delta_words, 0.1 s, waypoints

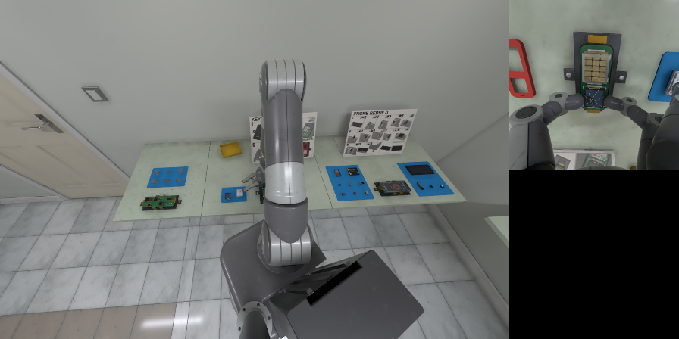R 65 876 499, 2 100 0, -100 2 -6, 31, tips 0 -28 158, 30 124 157, 0 26 160, -30 124 157. Base. Head -28 55. Camera 917, 0 82 57, 100 0 0

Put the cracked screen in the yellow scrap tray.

R left 1 tipright 1 close 6t500505500i500499501m500495500r500499501 B501500499 E502501
